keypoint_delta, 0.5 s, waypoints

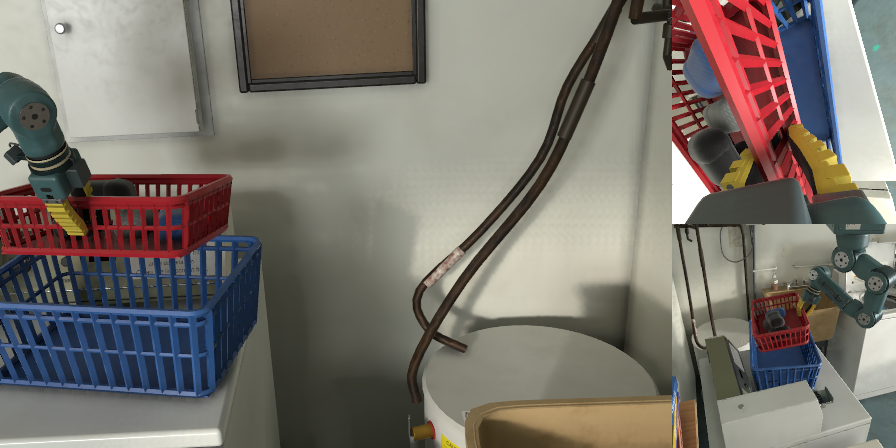R -446 409 1132, 7 93 36, -19 36 -91, 7. Base. Camera 968, -2 36 93, 100 6 0

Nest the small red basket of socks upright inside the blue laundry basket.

R495684533487524428489507435
